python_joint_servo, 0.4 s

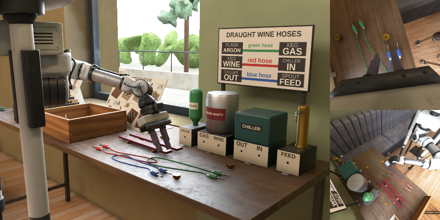R joints -66 98 101 130 -106 -51 40, 607 -92 92, 0 -49 -87, -100 7 -4, 31. Torso joints 668. Base. Camera -224 -923 454, 70 69 -19, 70 -71 0
arm.servo_j([-1.152, 1.716, 1.765, 2.262, -1.854, -0.888, 0.693])
arm.gripper.move(0.031)
torso.move(0.668)
base.move(0.000, 0.000, 0.000)

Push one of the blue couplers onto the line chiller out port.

arm.servo_j([-1.154, 1.702, 1.763, 2.254, -1.896, -0.914, 0.701])
